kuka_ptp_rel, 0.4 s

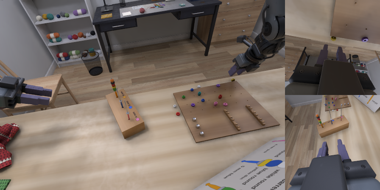R joints 2 68 -65 99 -20 28 10, 210 -225 191, 6 85 -52, 100 -7 0, 30. L joints 46 47 -121 47 -46 15 93, 216 562 53, -41 5 -91, -14 -99 1, 28. Torso joints 786. Base. Camera 648 17 512, -70 14 -70, 29 95 -10

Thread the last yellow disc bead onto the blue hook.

L: PTP_REL {A1 -4.69, A2 -7.43, A3 -2.04, A4 -12.14, A5 2.48, A6 4.37, A7 -3.02}
